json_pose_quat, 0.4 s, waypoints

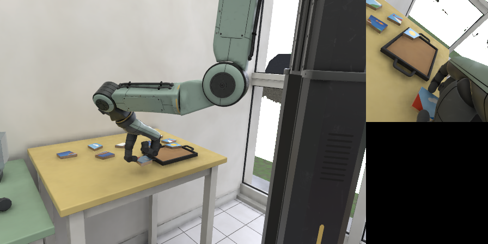R 352 -159 802, 0 1 -100, -70 -72 -1, 24, tips 23 26 129, 23 85 130, 8 53 77, -13 51 68. Camera 94 597 1138, 16 -96 -24, -98 -17 4
{"arm": {"position": [0.352, -0.159, 0.802], "rotation": [0.004, -0.926, 0.377, 0.000], "gripper": 0.024, "thumb": [0.023, 0.026, 0.129], "index": [0.023, 0.085, 0.130], "middle": [0.008, 0.053, 0.077], "ring": [-0.013, 0.051, 0.068]}}

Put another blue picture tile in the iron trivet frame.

{"arm": {"position": [0.327, -0.220, 0.818], "rotation": [0.002, -0.972, 0.233, 0.001], "gripper": 0.009, "thumb": [0.024, 0.043, 0.123], "index": [0.025, 0.070, 0.124], "middle": [0.008, 0.054, 0.076], "ring": [-0.014, 0.051, 0.068]}}
